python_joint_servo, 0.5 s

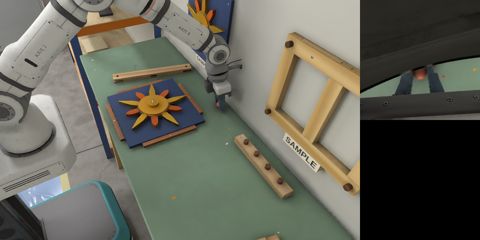R joints 17 42 87 1 41 -2, 678 -189 17, 16 -4 -99, -27 -96 0, 26. Torso joints 449. Camera 192 -730 639, 36 61 -70, 86 -51 0
arm.servo_j([0.300, 0.727, 1.524, 0.009, 0.720, -0.031])
arm.gripper.move(0.026)
torso.move(0.449)

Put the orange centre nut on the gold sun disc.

arm.servo_j([0.298, 0.675, 1.516, 0.008, 0.782, -0.029])
arm.gripper.move(0.020)
